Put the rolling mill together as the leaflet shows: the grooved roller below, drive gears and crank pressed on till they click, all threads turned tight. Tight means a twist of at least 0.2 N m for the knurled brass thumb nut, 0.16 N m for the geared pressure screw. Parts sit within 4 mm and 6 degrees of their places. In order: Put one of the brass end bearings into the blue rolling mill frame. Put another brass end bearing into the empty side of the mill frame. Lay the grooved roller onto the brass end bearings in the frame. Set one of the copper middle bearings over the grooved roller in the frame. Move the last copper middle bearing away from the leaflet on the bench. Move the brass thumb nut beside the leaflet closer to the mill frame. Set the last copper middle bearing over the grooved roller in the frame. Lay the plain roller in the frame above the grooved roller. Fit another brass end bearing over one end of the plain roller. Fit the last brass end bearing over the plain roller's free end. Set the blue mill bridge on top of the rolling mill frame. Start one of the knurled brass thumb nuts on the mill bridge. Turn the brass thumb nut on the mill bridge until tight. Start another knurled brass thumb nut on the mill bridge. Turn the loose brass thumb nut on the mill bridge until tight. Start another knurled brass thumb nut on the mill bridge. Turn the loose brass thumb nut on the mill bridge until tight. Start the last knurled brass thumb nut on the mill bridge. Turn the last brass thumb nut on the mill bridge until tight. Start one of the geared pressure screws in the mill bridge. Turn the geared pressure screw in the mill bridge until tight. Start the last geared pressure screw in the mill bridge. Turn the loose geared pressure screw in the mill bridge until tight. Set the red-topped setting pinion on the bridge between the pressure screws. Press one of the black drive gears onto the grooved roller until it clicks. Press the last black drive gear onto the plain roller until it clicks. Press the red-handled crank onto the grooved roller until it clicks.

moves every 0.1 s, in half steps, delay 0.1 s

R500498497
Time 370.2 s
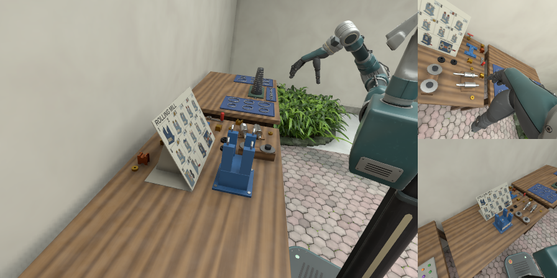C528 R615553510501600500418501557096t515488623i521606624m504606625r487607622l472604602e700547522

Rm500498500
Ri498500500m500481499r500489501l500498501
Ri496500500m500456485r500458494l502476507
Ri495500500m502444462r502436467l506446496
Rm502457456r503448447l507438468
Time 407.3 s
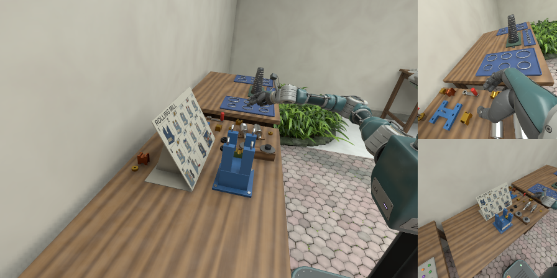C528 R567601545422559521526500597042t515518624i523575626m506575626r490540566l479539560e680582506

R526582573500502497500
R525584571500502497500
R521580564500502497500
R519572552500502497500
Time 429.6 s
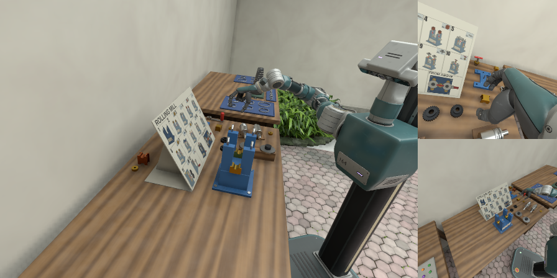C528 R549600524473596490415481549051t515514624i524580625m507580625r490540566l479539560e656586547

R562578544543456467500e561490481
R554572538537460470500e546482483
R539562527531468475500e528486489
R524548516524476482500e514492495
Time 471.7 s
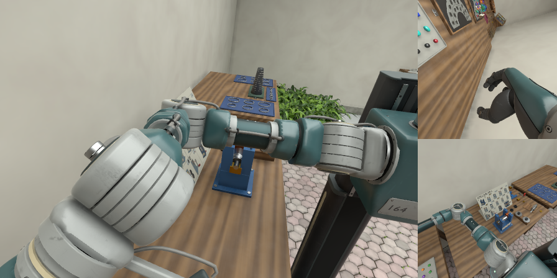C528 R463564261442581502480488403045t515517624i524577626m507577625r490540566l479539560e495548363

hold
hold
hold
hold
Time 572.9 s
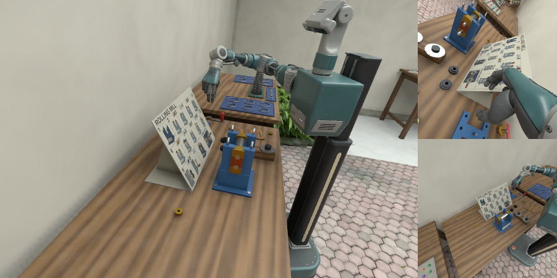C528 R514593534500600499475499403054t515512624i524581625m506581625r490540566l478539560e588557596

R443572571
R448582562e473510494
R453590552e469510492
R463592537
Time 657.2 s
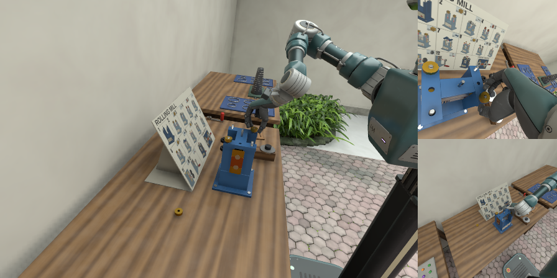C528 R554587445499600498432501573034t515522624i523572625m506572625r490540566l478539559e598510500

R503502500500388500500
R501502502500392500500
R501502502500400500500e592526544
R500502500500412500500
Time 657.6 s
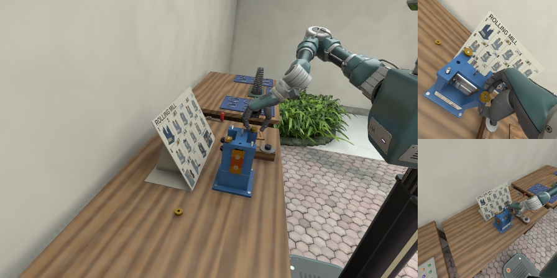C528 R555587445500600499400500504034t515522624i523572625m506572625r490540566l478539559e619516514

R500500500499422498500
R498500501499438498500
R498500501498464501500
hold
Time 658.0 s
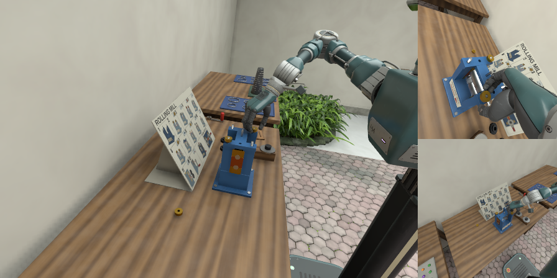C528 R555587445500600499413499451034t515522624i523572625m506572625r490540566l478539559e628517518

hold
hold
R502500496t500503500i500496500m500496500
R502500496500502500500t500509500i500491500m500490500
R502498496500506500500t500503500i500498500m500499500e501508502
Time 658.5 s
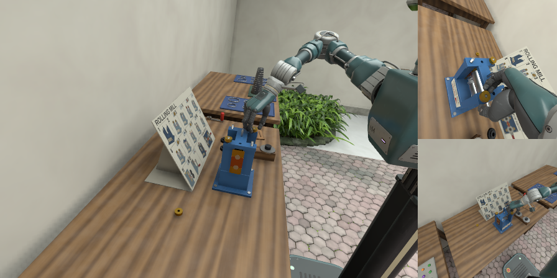C528 R554587446499600499416498446031t515524624i523570625m506570625r490540566l478539559e629518518

R502498496500510500500t501516496i499493498m500493497r500500498l501500499e500516503
R502500496500526500500t503528490i498487496m499487494r500500497l501500497e497510503
R500500497500544500500t505539482i498480493m499480491r500500497
R499498496500566500500t504536483r500500497e473522497
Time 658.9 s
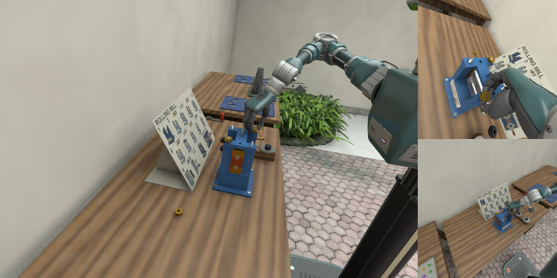C528 R555587445499600498411498454019t515531623i523565624m506565624r490540565l479540558e628520518

R499498496500586500500r500500497l500500498e451528490
R499498496498602501500t503528488i498487495m500485494l500500498
R499496496500610503500t503530487i498486495m500484494r500500497l500501498
R499496496501614502500t504534484i497484494m500482493l501501498e387472434
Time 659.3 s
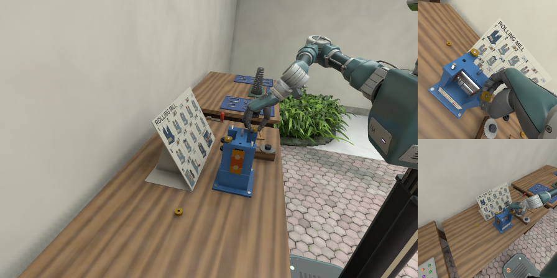C528 R555587445499600498400500508017t515532623i524563624m506565624r490540561l479540555e618522515

R499496496500614500500t505536482i497483494m499481492r500501497l500501498e390468423
R499496496500614500500m498481491l500501498e403472420
R500496494500614500500r500501498l500501498e421452415
R500494497500614500500t506535483r500501498e438440414
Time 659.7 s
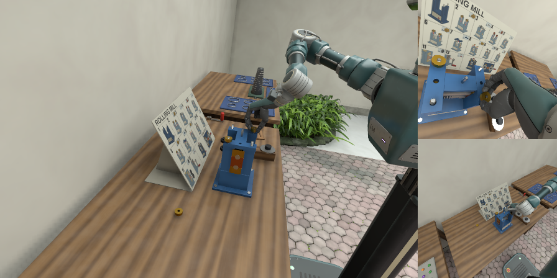C528 R554588445498600498443501582016t514532623i523563625m505565625r490541558l478541552e593515497

R500494497500614500500e454440420
R500494497499614498500t505533484r499501499l500500499e466468440
R502494499499614498500e476480454
R502494499499614498500t504532485m501482492r499502499e484488469
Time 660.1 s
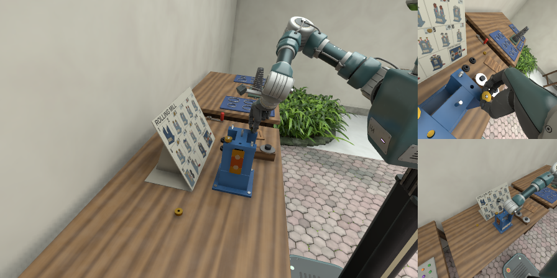C528 R553588445498600499509501600016t516533623i523564625m504565625r490542556l478542551e586508486

R503494497497614500500
R503494497497614500500t503531485i498484494
R503496497497612500500t502531486e504520520
R503496497498612501500t502530486m500483492
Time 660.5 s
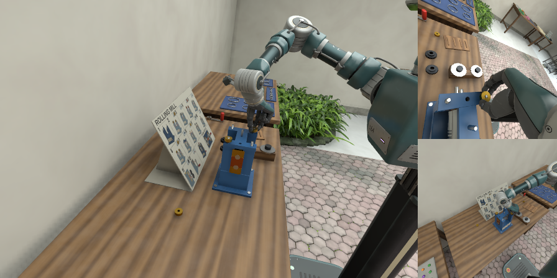C528 R553588445499600499578502562016t516533623i524564625m505565625r489543556l478542551e584508483

R503496497498612501500
R503496497497614500500
R503496497497614500500
R505498496498614501500
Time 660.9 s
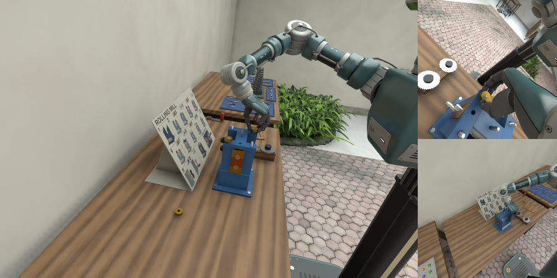C528 R553588446499600499599501488017t516532623i524563625m506565625r489543556l478542551e588511490

R505498496498612501500
R505498496498612501500
R505498496498614501500e585514567
R505498496500614500500e591520564
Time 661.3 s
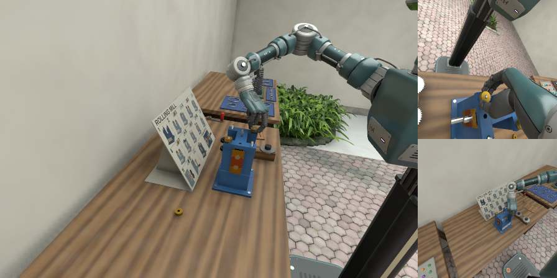C528 R554587446499600499561500421016t516532624i524563625m506564625r489543556l478542551e601513503

R505498496500614500500e595526560
R502500496500608503500t503532485
R502500496500600503500
R502498496498582501500
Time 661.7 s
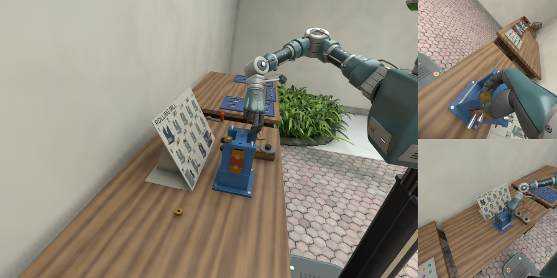C528 R554587446499600499486499401016t515532623i524562625m506564625r489543556l478542551e618516514

R500498497497548500500
R500498497
hold
hold
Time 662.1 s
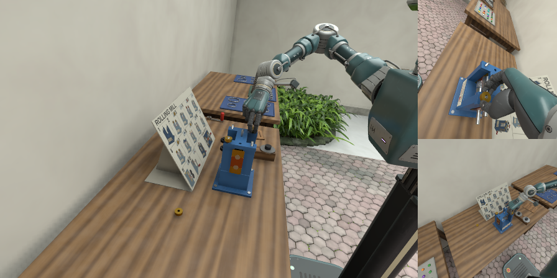C528 R554587446499600498451497413016t515532623i524562625m506564625r489543556l478542551e625511515

R500498497503498500500t502520493i498491497m500490496
R500498497503494500500t500504499i500498499m500498499e500516506
R500498497502480499500t500499500i500501500m500501500e494532508
R502500499500462500500t500499500i500502500m500502500
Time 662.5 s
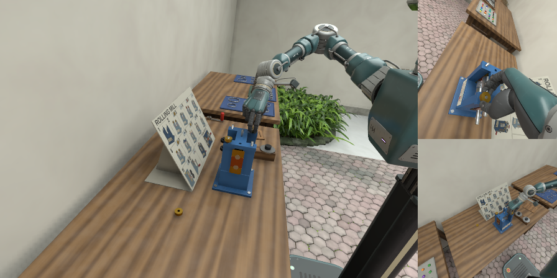C528 R554587446499600499453498412019t515530624i524563625m507565625r489543556l478542551e624512515

R502498499500432500500t500499500i500502500m500502500
R500498497500404500500t499498500i500502500m500502500
R499498496500388500500t499493500i500506500m500506500r500498502l500499502
R499498496500384500500i500507500m500507500r500499504l500499503
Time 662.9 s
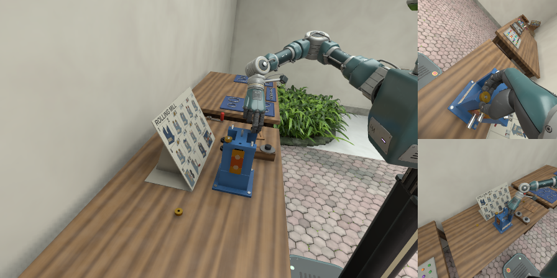C528 R554587446499600499513499401026t515527624i524567625m507569625r490543556l478541551e613520512

R499496496500384500500i500504500m500503500r500498507l501498506
R500496497500386500500l500500504e413500440
R500496497503386500500r500500504l500500502
R500498497503386500500r500500502l500500502e428484433
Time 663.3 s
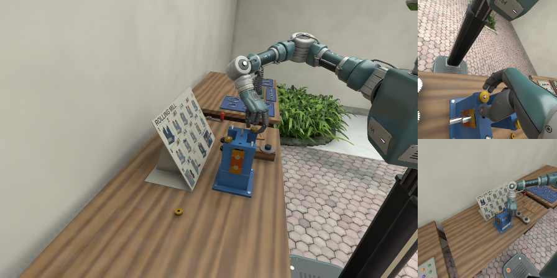C528 R553587446499600498581500441034t515522624i524571625m506572625r490541563l478540556e596520501

R499498496503386500500r500500502
R500498497503386500500
R502500496503386500500r500500502l501500501
R502498496503386500500l501500501
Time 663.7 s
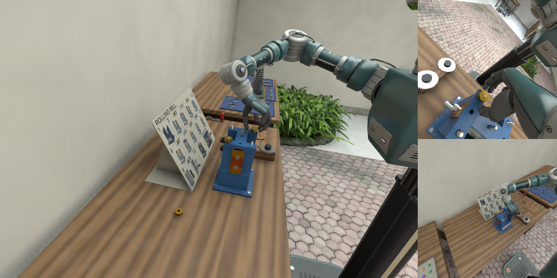C528 R553587445499600498600501507034t515522624i524571625m506572625r490541565l478540558e588519492

R502498496501386502500r500499501
R502498496501386502500l500500501
R503498497501386502500l500499501
R505498496503386500500
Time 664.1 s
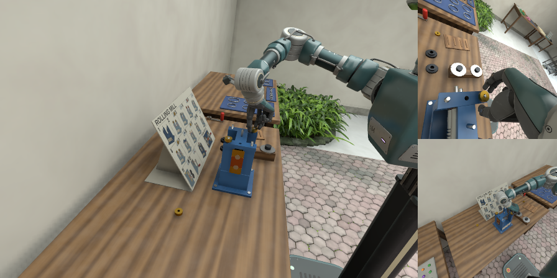C528 R553587445499600498563502577034t515522624i524571625m506572625r490540566l478540559e584517487

R505500496503388500500e519478515
R503500497501388502500
R503500497501386502500
R504500499503386500500
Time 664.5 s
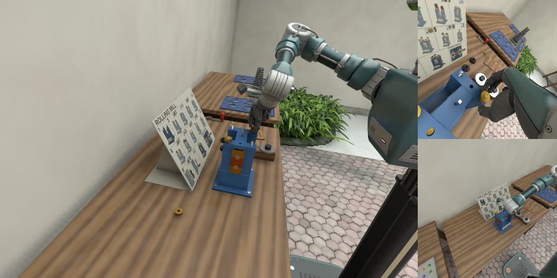C528 R554587445499600498488502599034t515522624i524571625m506572625r490540566l478539559e587513489

R504500499503388500500e567492564
R503502500502388499500
R503502500502386499500
R503502500500386500500e611524578
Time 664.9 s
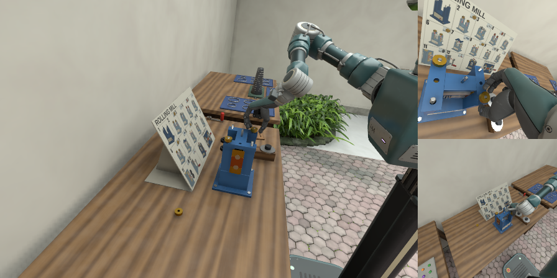C528 R554587445499600499420500560034t515522624i524571625m506572625r490540566l478539559e600512501

R501502502500390500500
R501502502500394500500
R500502500500406500500
R500502500500418500500
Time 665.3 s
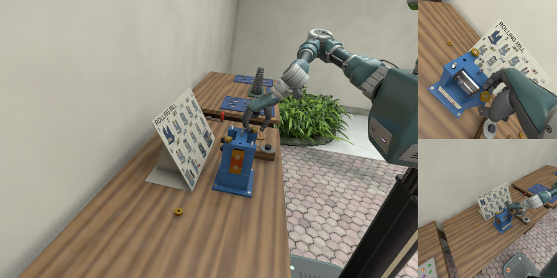C528 R555587445499600499401499488034t515522624i524571625m506572625r490540566l478539559e620517515

R500502500499426498500e537502512
R500500500498446501500
R499498498498474501500
hold
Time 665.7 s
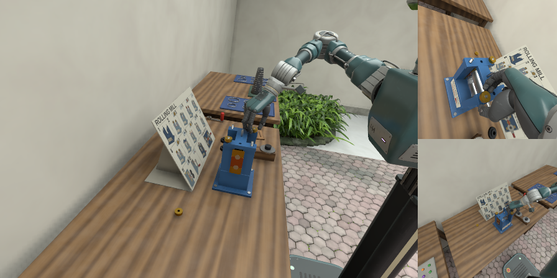C528 R554587445499600499416498446034t515522624i524571625m506572625r490540566l478539559e629518518

hold
hold
R502500499500502500500t500506500i500495500m500494500
R502500499500506500500t500511500i500490500m500489500
R502498496500512500500t500508500i500492500m500492500
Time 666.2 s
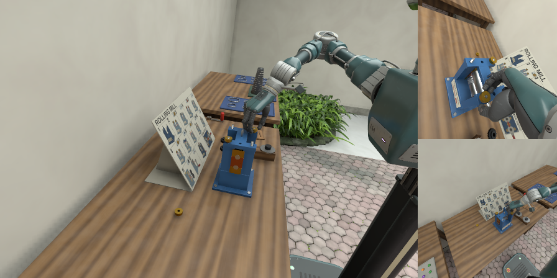C528 R554587446499600498415498447025t515527624i524567625m507567625r490540566l478539559e629518518

R502498496501526502500t501509498i499496499m500496498r500500499l501500499e498510501
R503500495500542500500t503521492i498492497m499491495r500500497l501501498e490522501
R503498495500566500500t506535484i497485494m499484492l501501497e475534498
R500496494500586500500t506536483i498483494m499483492r500500497e448532489
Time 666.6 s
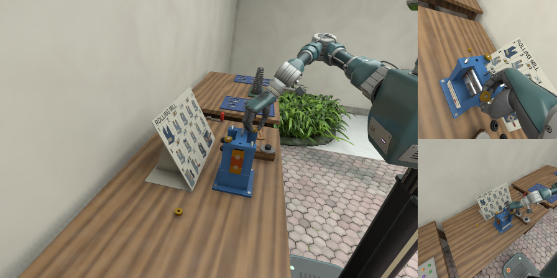C528 R554588445499600498406499467018t514531623i523565625m506565624r490540564l479539558e628520518

R499496493501602502500t506535483i497480493m499481491r500500497l501500498
R499494493500610503500t506535483l500500498
R498494491500612503500r500500497l500500498e390474434
R499494493500614500500m500482492l500500498e392470425
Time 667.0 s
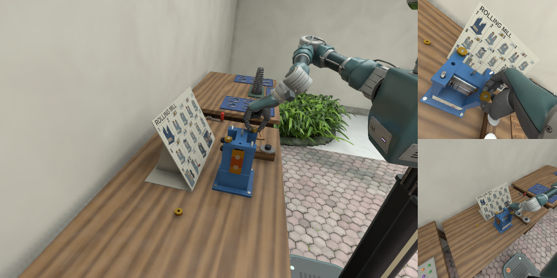C528 R554588445499600498411500545017t513532623i522564625m505563624r490540561l479540555e607522510

R499492493502614499500t507536482r500501497l500501498e401468417
R499492493502614499500e418448412
R499492493501612502500t507535483r500501498l500501498e437422406
R498492494501614502500e452432415
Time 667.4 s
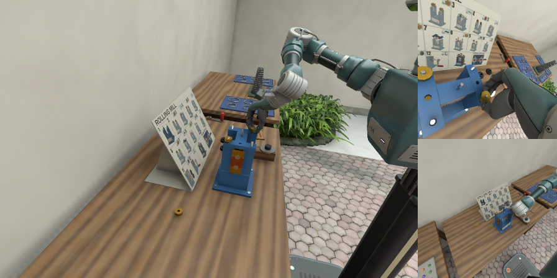C528 R554588445499600498461502592017t513532623i523564625m507564625r490541558l478541553e593516497

R496492495500614500500t507533485i498481493r500501498l500501498e466454431
R497492497499614498500e476482454
R497492497497614500500t506532486i498482493m499482492r500501499e483502478
R497492497497614500500t506531486m499483492r500502499e489516496
